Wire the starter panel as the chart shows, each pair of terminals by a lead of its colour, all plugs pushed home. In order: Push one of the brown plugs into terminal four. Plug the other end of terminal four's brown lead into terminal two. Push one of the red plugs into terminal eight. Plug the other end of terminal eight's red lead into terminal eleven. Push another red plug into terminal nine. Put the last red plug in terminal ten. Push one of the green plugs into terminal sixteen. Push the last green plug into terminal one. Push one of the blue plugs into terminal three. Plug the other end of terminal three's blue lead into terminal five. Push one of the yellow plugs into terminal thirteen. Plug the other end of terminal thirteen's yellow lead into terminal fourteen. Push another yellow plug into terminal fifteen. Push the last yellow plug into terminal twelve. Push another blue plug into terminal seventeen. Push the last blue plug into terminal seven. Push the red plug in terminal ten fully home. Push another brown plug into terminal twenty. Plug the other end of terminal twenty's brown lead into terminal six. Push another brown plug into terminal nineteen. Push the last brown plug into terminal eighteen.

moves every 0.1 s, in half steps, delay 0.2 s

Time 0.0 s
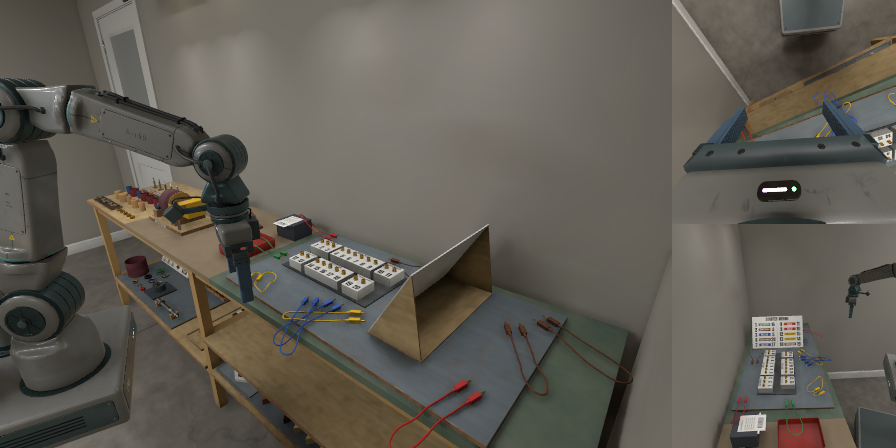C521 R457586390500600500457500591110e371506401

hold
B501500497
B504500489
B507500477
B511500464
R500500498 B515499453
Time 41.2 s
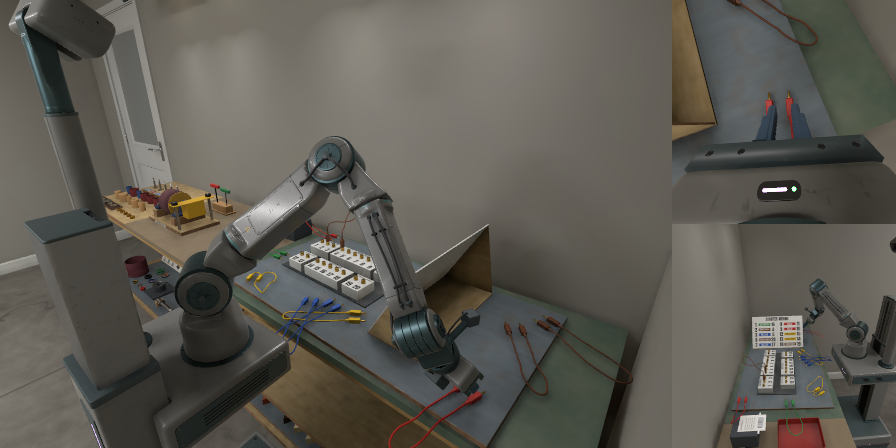C521 R566646385554579530549500413020e503540425

hold
R515520497
R529538499
R533542502
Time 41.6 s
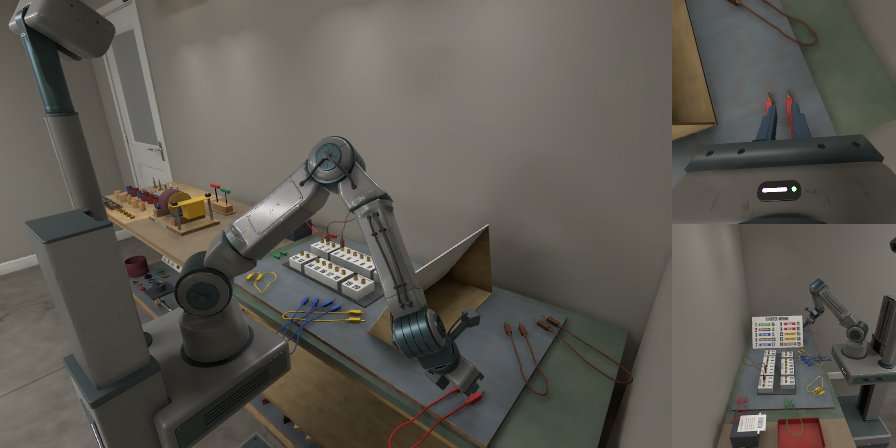C521 R567647385553579530549500413020e504541424

R523530508
R511520505e515522506
R504514501
R500508500
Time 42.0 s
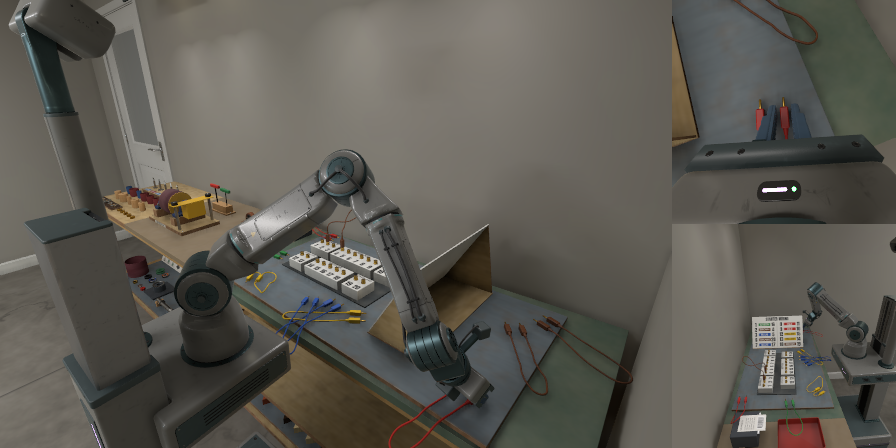C521 R573654386553579530549500413020e509548424

hold
hold
R500504500500498500480
hold
hold
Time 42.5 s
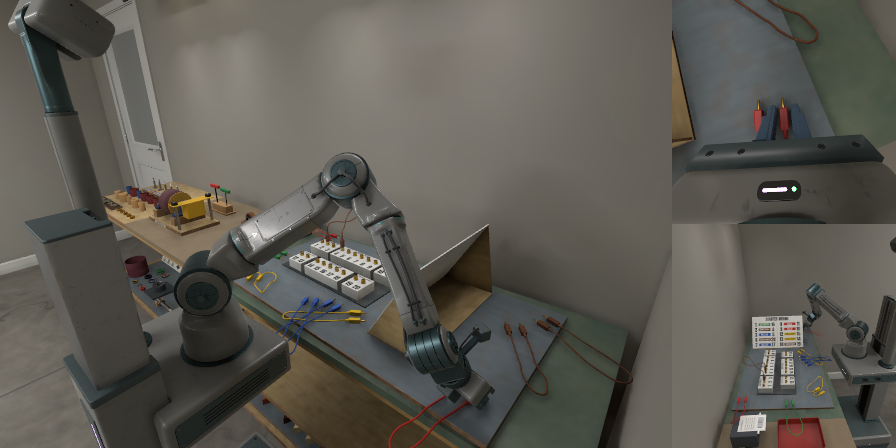C521 R573655386554579530549500413020e509548424

hold
hold
hold
R498470500498500501500
R498434501497496503500
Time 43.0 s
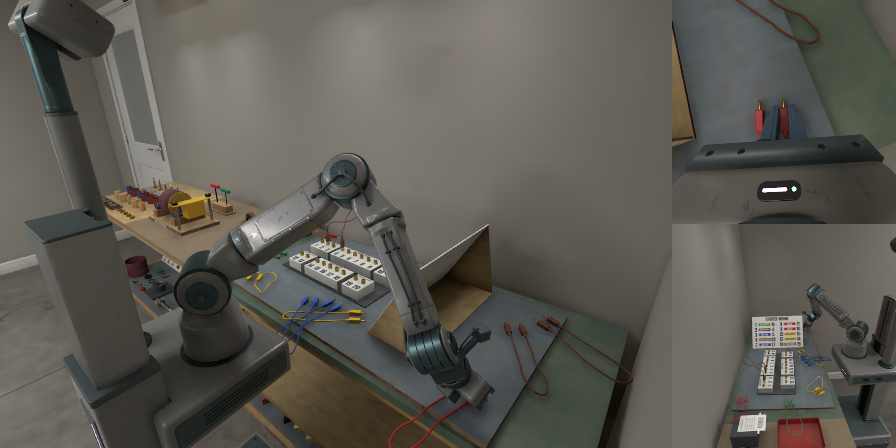C521 R573655386553579531550500413012e509548424

R494406509494488509500
R491400512489482512500e456448529
R488396514484476515500e455454532
R486394515484472517500e456460531
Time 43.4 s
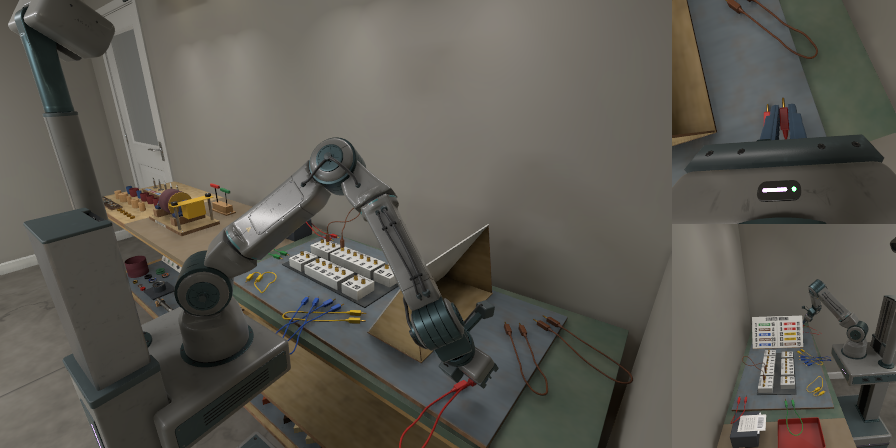C521 R572638387547583530556499417012e501538428

R486392515482472516500e457464527
R487392513480472514500e461468526
R487392513480472514500
R488392514478472513500
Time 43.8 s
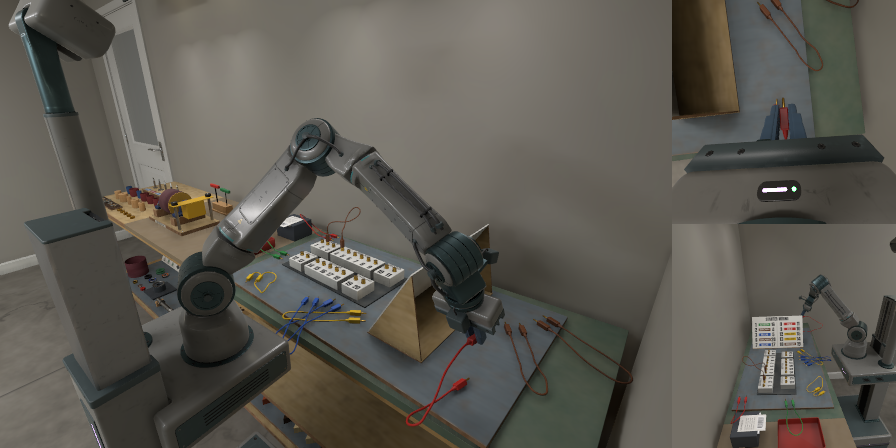C521 R569615390532591526572495431012e492530434

R488392514479472511500
R488392514479470509500
R489390510477470509500
R491390510476470507500e479488509
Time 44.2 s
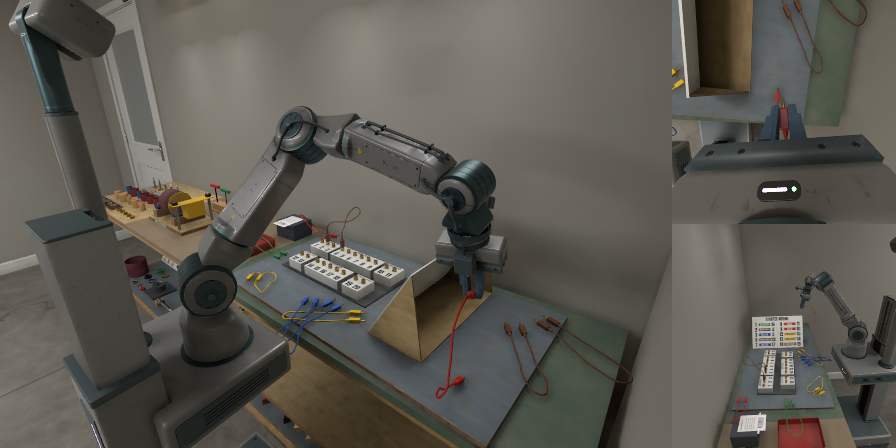C521 R566591393519597516585492449012e485525437

R491392512476472505500
R491392512476472505500
R491390510477470503500
R494390509477470503500
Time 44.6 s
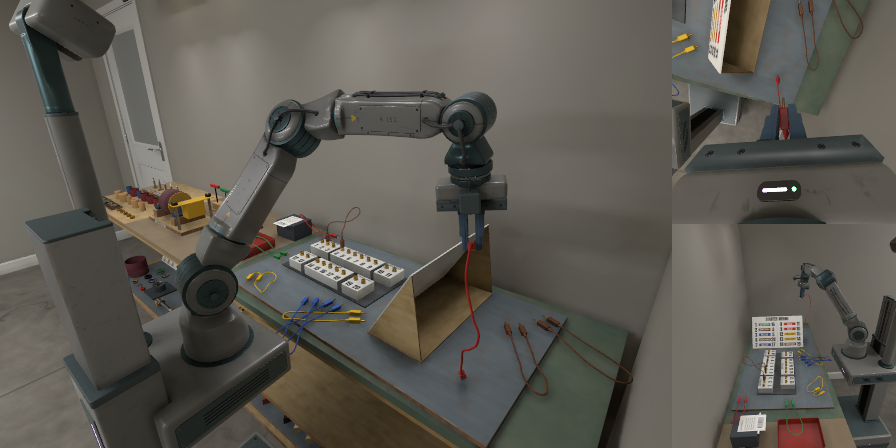C521 R564568396514599502595488470012e480522438

R493390511475470500500
R493390511476470498500
R495392513476470496500
R496396516476470496500
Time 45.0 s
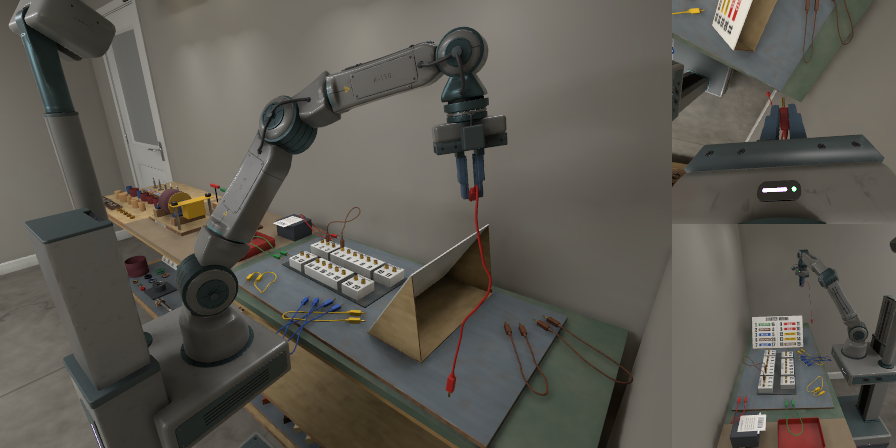C521 R562544398515598487599484494012e478520436

R498408526478468497500
R497422538479468495500
R497442557479468493500
R498460576481468493500e469492544
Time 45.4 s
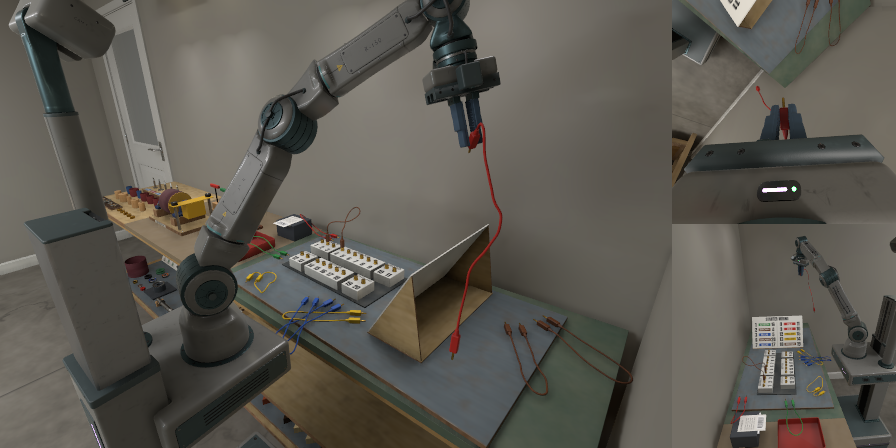C521 R561524403522594475596482519012e478520434

R499476590481468493500e458490554
R501488599481466491500e448490555
R498492602481466491500e443490550
R498490604482466490500e446492545
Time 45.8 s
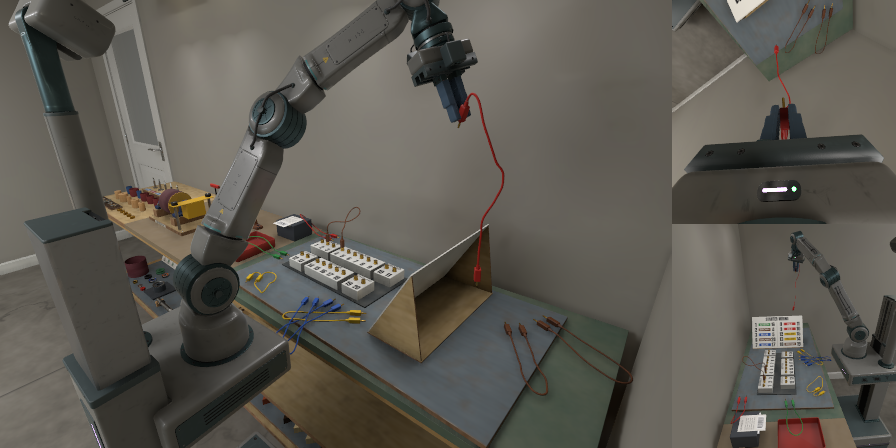C521 R561518422534589469588482545012e469518444

R501492605484468490500
R501494607486466488500
R501496607486466488500
R499498609486466488500
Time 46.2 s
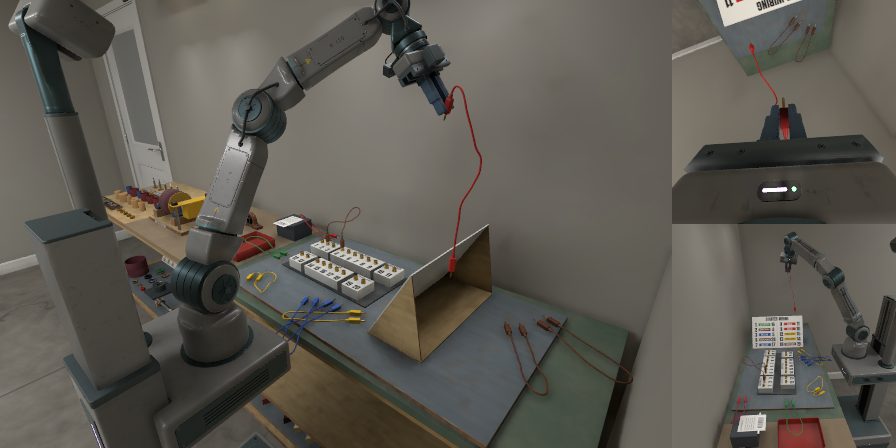C521 R561516444549582469572482567012e459517452

R502500612488464489500
R502502612490464489500
R500502611491464487500
R500504611491464487500
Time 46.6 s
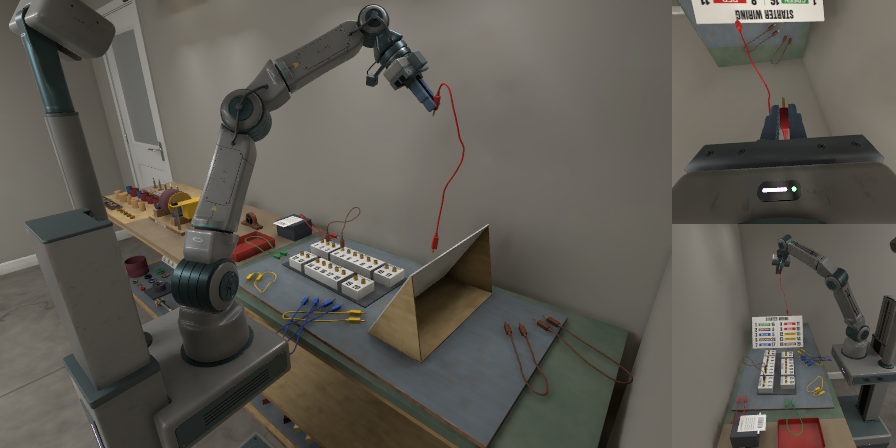C521 R560516468562575476551484584012e451517458

R502510612493464488500
R503520606493464486500
R502540595495464486500
R499560582495462488500e458494504
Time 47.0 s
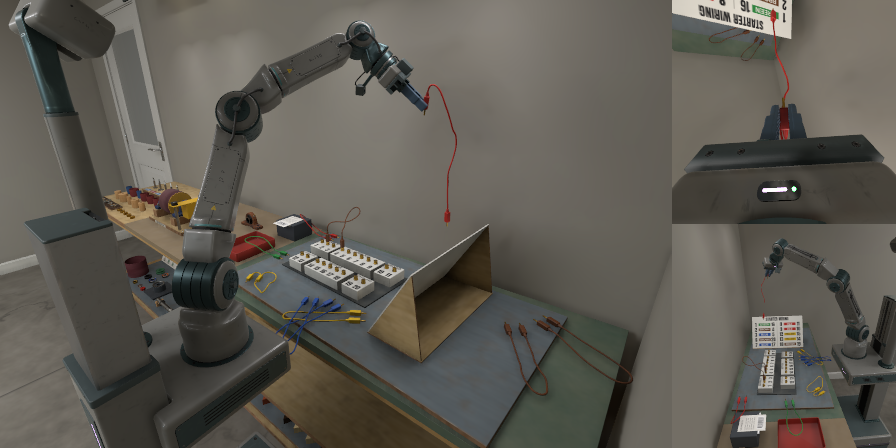C521 R561519491574567490526486596012e446517462

R501582566496464491500
R502596552498466491500
R498604541498468493500
R494606535498468493500
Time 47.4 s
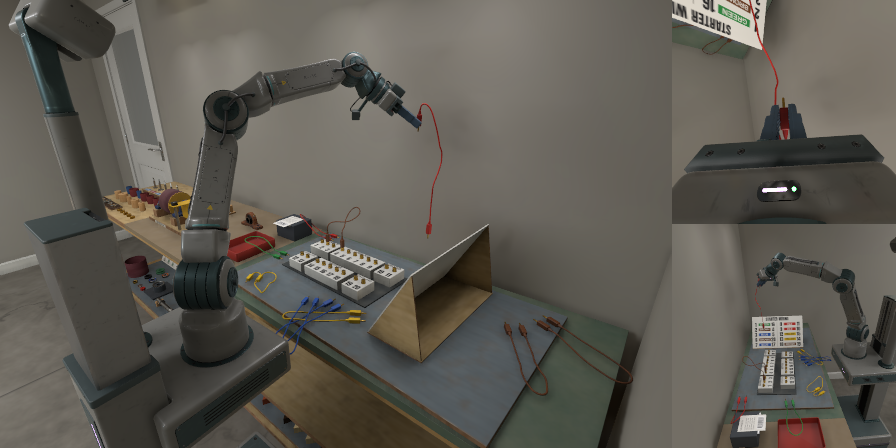C521 R560535506579561508499488599012e438516461

R487608530497470495500
R480608522499470496500
R474608512499470496500
R470608505499472498500
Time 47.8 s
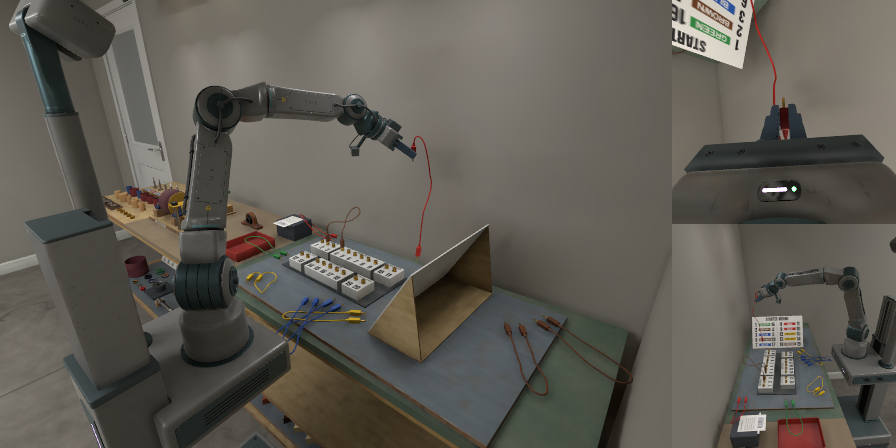C521 R558558513578558525476490597012e435513456

R464606504499472498500
R455600506499470498500
R436582511496466499500
R417558521496464499500
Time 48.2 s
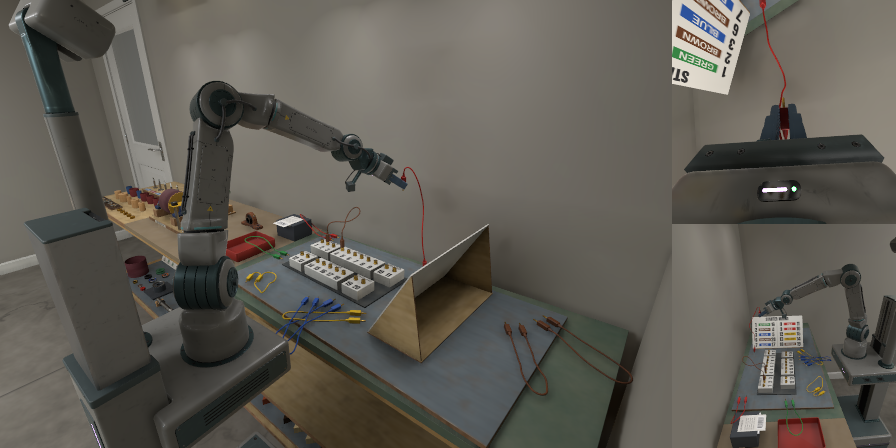C521 R550581514572556540456493590012e440511449

R400524532496464499500
R397502535496466501500
R426506527496472501500
R461524517496478501500
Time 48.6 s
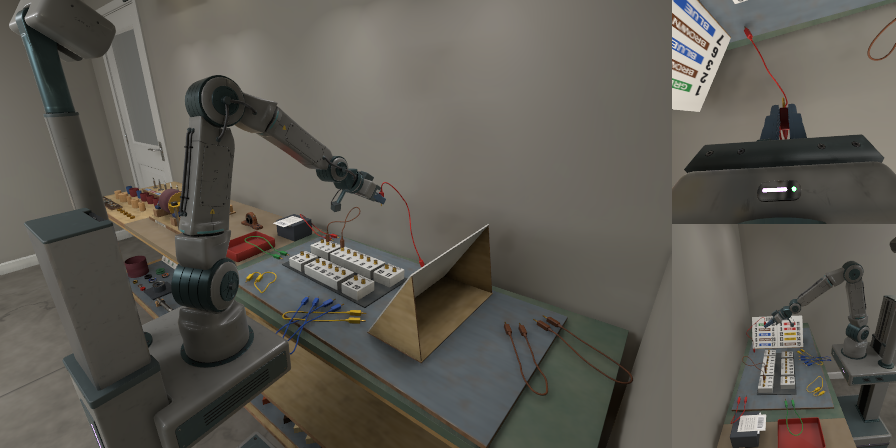C521 R531588520561557555435496576012e440507436

R478536515498482501500
R476538515498482501500
R484558515496480501500e541510516
R501586515496476501500e562520533
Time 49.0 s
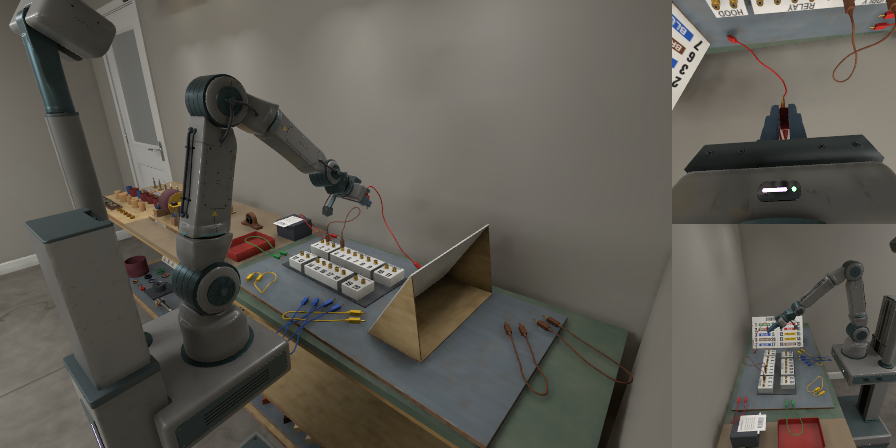C521 R524594523552559562425497566012e446507433

R506578510498482501500e556520532
R503536503500492500500
hold
hold
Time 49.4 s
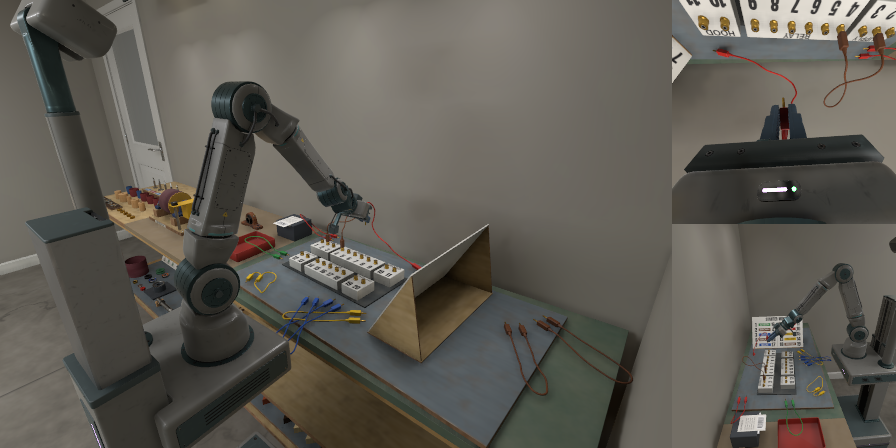C521 R525607525544560567417498556012e455511439

hold
hold
hold
hold
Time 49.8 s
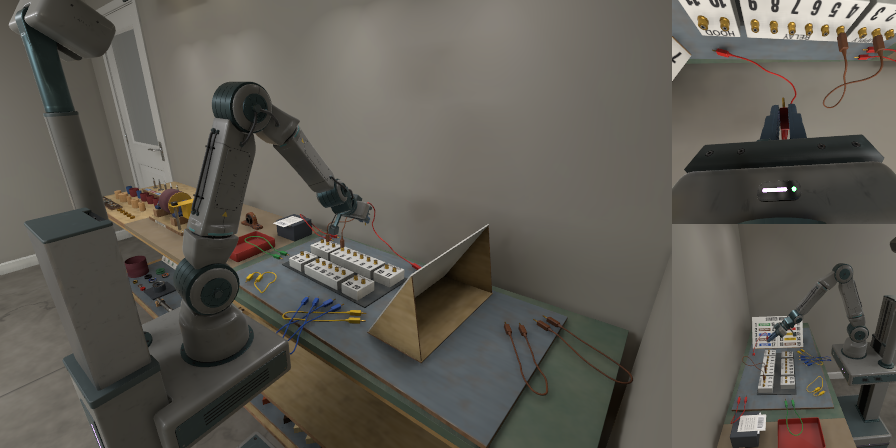C521 R524607525544560567417498556012e455511439

hold
R505544503498490500500
R511590507496480499500
R513608507496482499500
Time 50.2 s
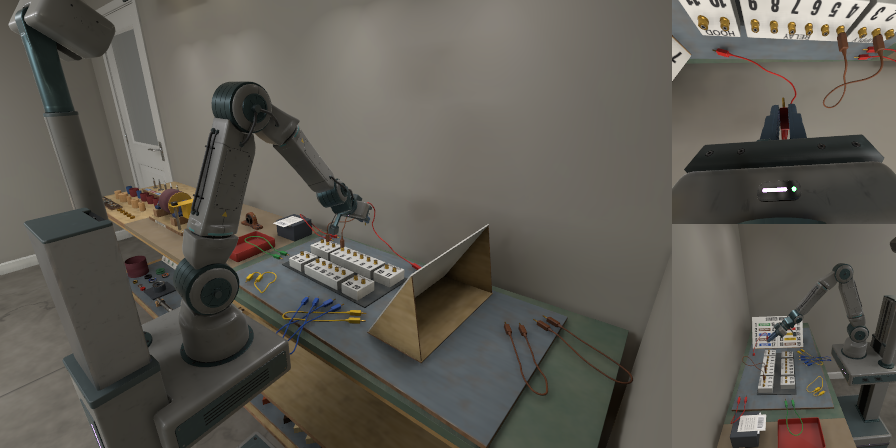C521 R525610525543561567416499554012e457512440

R505594503498490500500
R498570501
R500550500
R500532498
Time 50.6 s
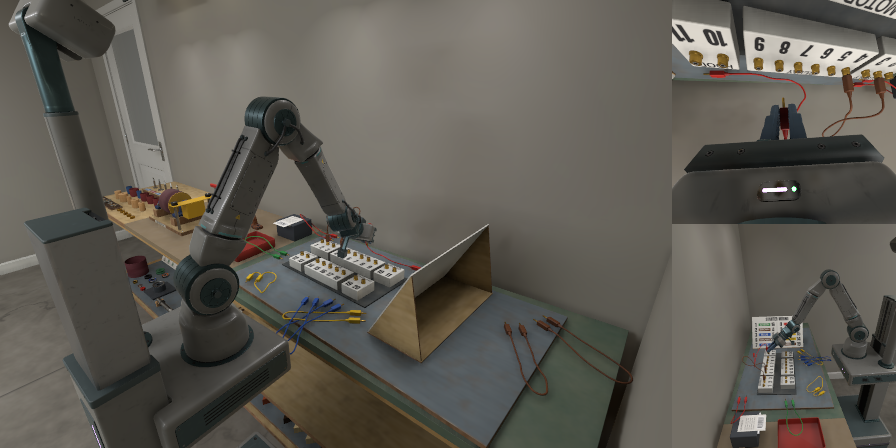C521 R526630526537562570411500547012e470520450

R500520498
R500514500
R500508502
R500504500
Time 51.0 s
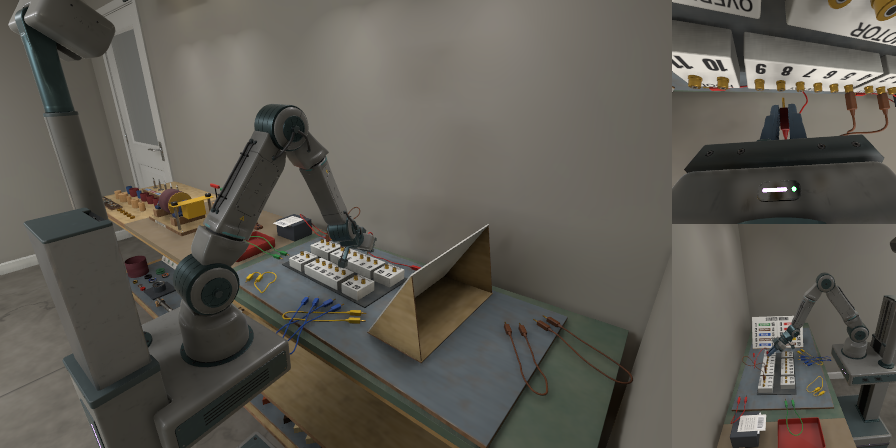C521 R526635526537562570412500547012e473523453

R500502500
R500502500
hold
hold
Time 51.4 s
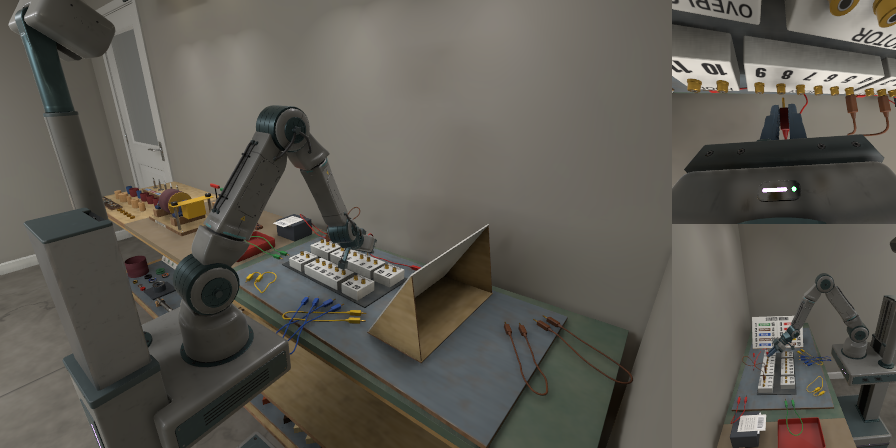C521 R526636526537562570412500547012e473524454

R502502499
R504506499
R504510499
R500510500
R500510500
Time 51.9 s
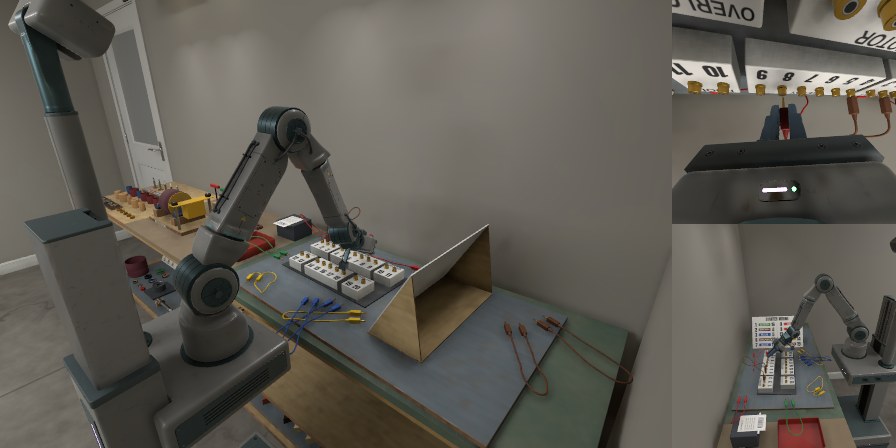C521 R527637526537562570412500547012e474524454

R500512500
hold
hold
hold
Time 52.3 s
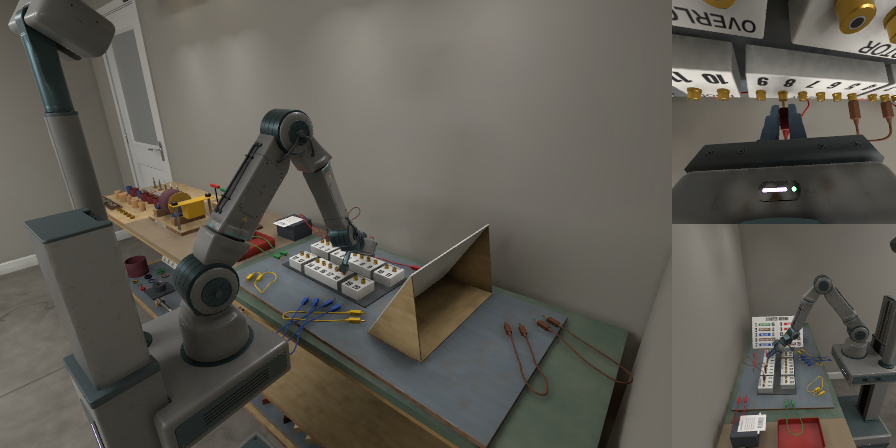C521 R527639526537561570412500547012e475526456

R500512500
R500522498
R500526498
R500526500498500501500
R500530500
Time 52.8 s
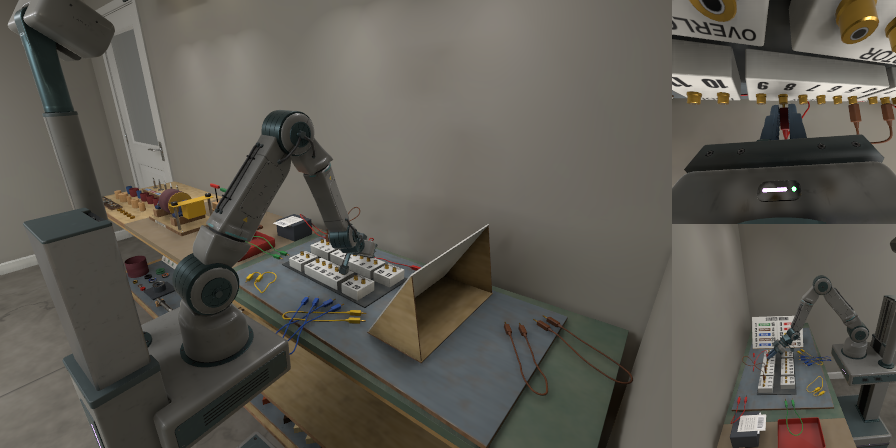C521 R527641526537560570411500547012e476527457

R500526500
hold
R500524500
R500512500
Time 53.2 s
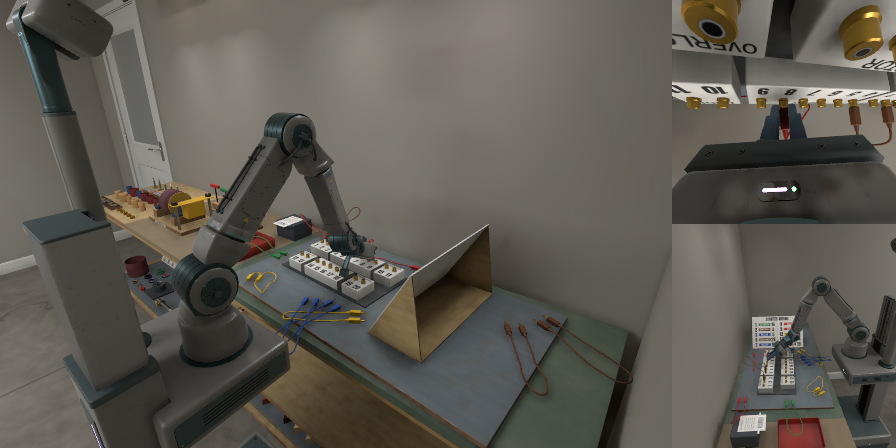C521 R527642526538559571411500546012e477528458

R500500500
R500496500
hold
hold
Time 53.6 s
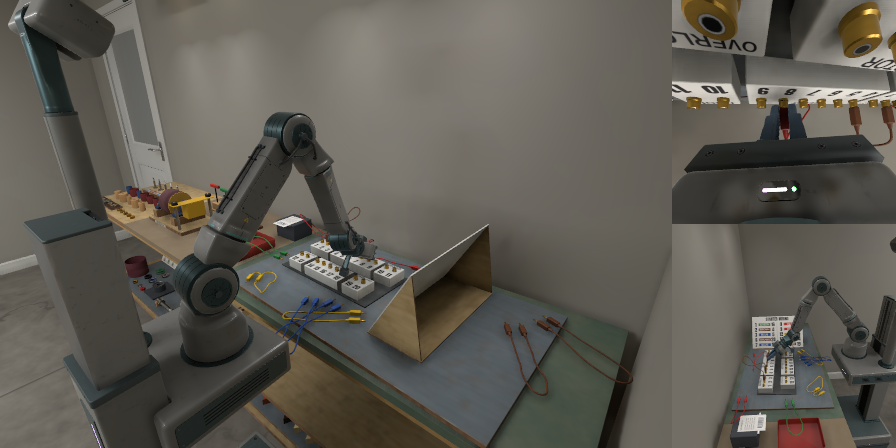C521 R527642526537562570411500547012e476527457

R500496500500500500510
R500496500500500500505
hold
hold
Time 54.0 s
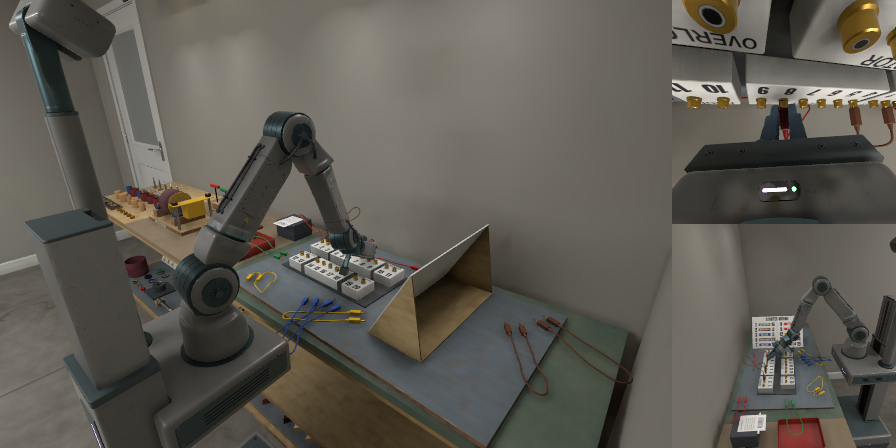C521 R527641526537562570411500547022e476527457

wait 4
R498502500
hold
hold
hold
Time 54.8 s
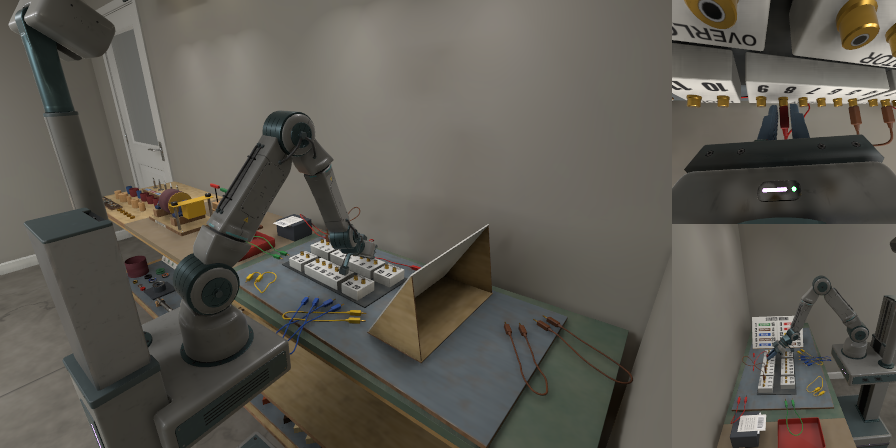C521 R527641526537562569411500547017e476527457

R490468481498500500500
R481436467494502499500
R482410471483506494500
R490406491472510489500
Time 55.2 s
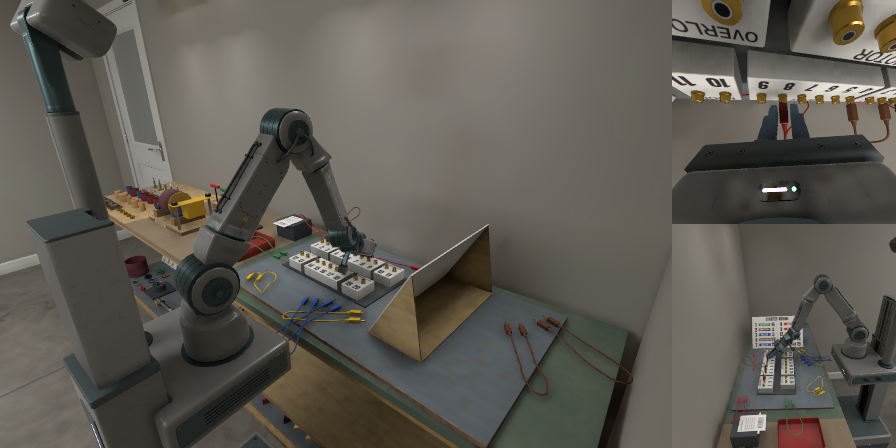C521 R525635522537563568412501547017e471521452

R501412506465506490500
R508430510465498492500
R524458512465488494500
R531480516466480498503
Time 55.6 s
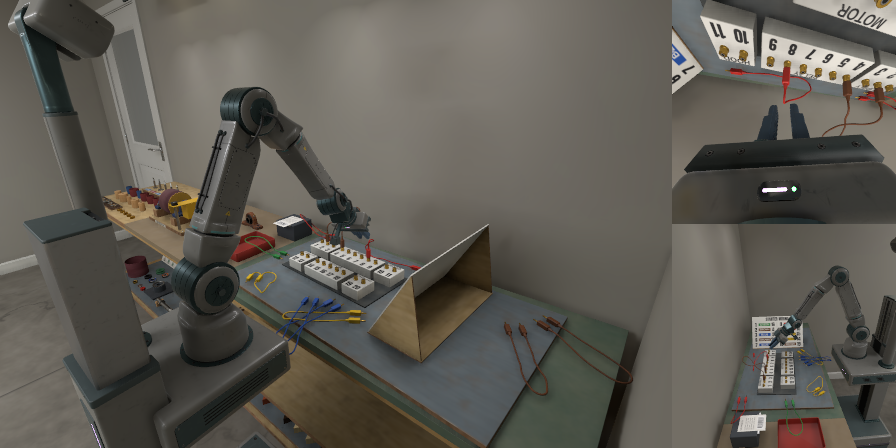C521 R524617522544573552414518547017e456512445

R537496515469478499500
R538504513471476499500
R535512517471474499500
R539518516471472501503
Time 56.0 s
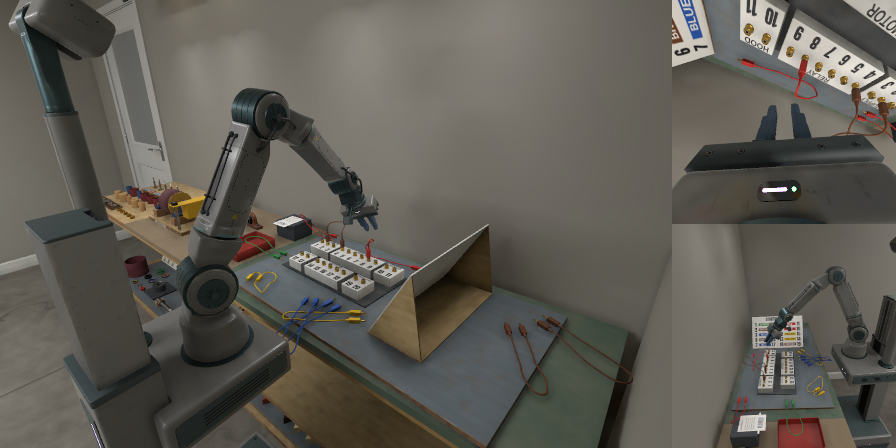C521 R532615525539583539408529528020e467516443

R542522514473472500500
R542522514474472498500
R540524514474472498500
R540526512474472498504
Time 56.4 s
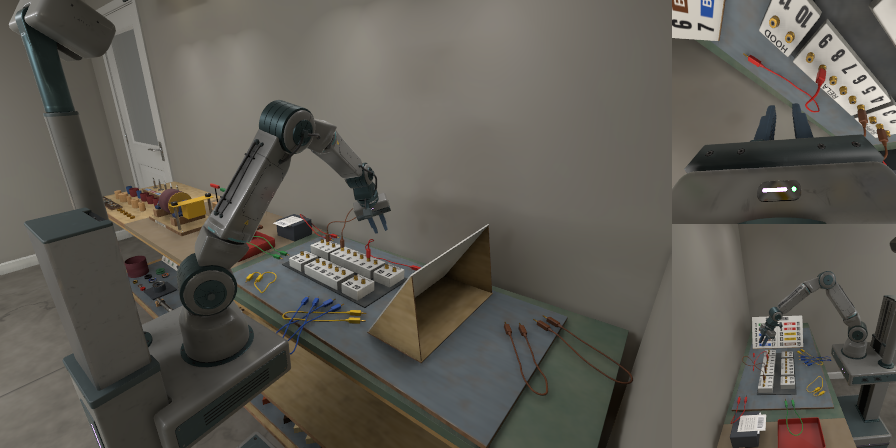C521 R540619528532590529405533502023e479524446

R541526510474472498500
R537524509472472497500
R533526508472474497500
R531528507472474495500
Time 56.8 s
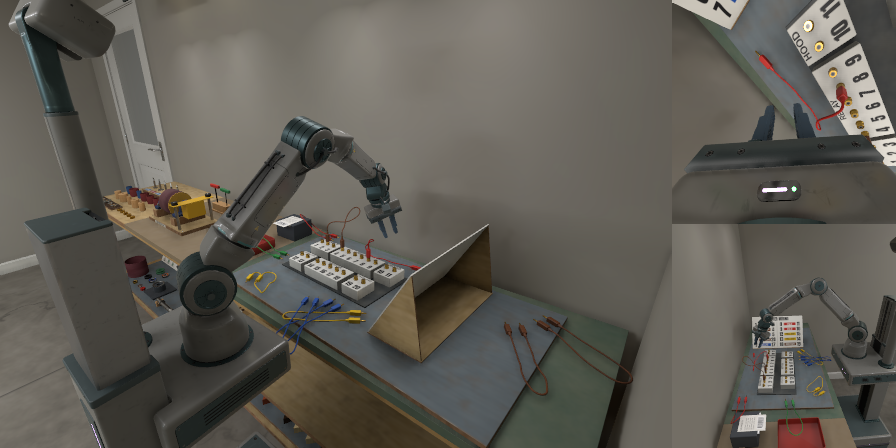C521 R549624530528595516408532476027e488534452

R530528505472474495500
R528528503470474495500
R527528500470476495500
R523528499470476495500
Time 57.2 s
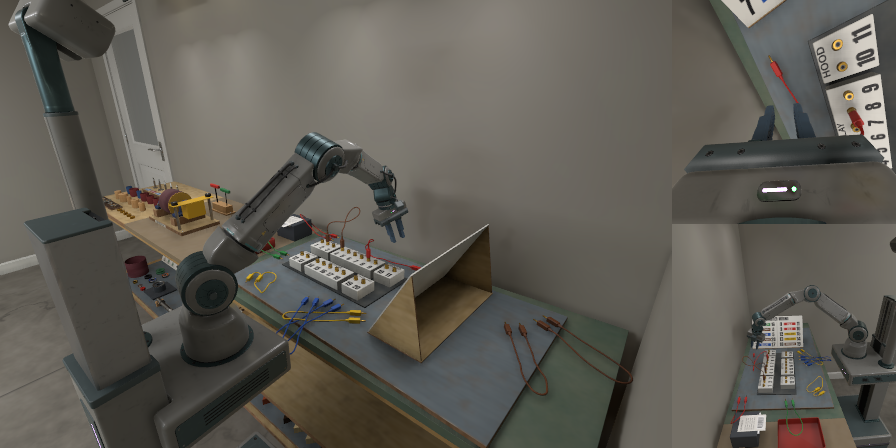C521 R555630531529596502416527453027e493544460

R521528497469478493500
R521528497469478493500
R517530496467480492500
R516530494467480490500
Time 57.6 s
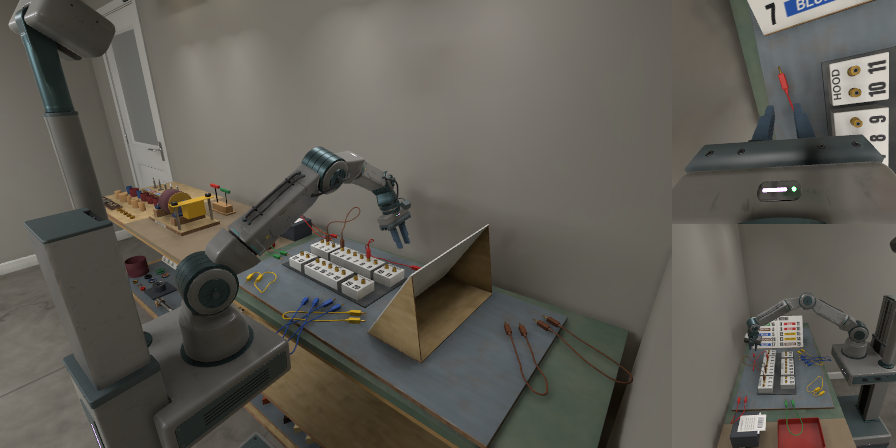C521 R560637531534593486427517434027e494554469

R514528493470482489500
R512526493472486489500
R508522494478490491500
R505516495483492492500
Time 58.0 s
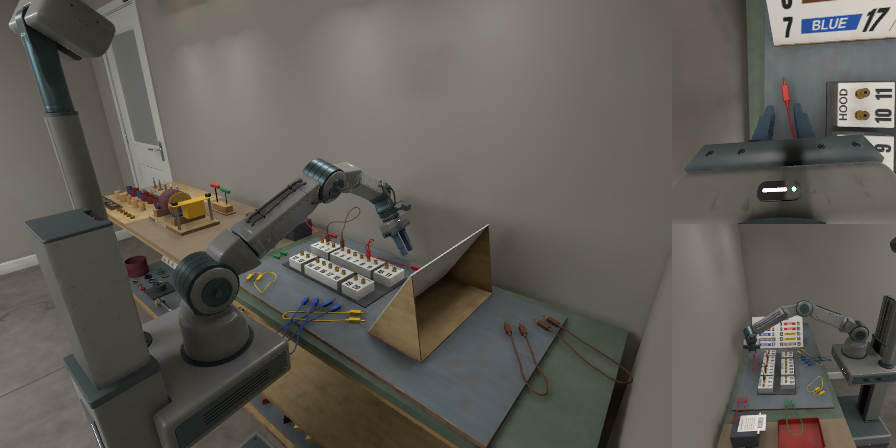C521 R563643529544585470437506423027e492562477

R503508497489496495500
R502506499493498496500
hold
R500502498498498500500
